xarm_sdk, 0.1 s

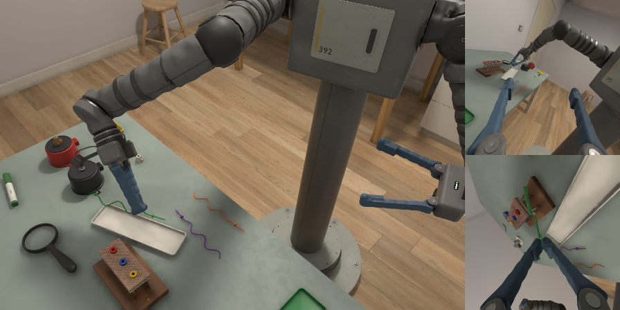R 638 -281 108, 34 64 -69, -60 -42 -68, 2. L 407 172 258, 5 -100 -7, -97 -7 25, 124. Camera 987 177 789, -62 -36 -69, -50 87 0
right.set_servo_cartesian([637.6, -280.9, 107.7, -135.5, 14.3, -41.7])
right.set_gripper_position(12)
left.set_servo_cartesian([407.3, 172.3, 258.0, 105.7, -75.2, -12.1])
left.set_gripper_position(850)

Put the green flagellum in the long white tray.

right.set_servo_cartesian([637.0, -281.5, 74.8, -139.5, 23.7, -50.2])
right.set_gripper_position(0)
